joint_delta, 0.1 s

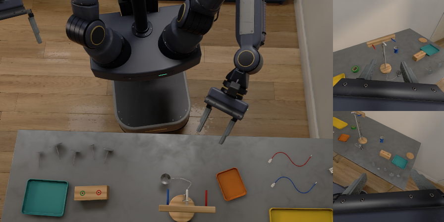R joints 38 -47 -10 107 22 79 100, 215 -355 451, 75 12 -65, 35 -91 24, 110. L joints -13 2 -11 108 44 27 97, 526 153 374, 71 -53 -46, -64 -76 -12, 60. Torso joints 504. Camera 703 1 1191, -30 4 -95, 14 99 0

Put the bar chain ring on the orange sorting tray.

L430553493499408357683496
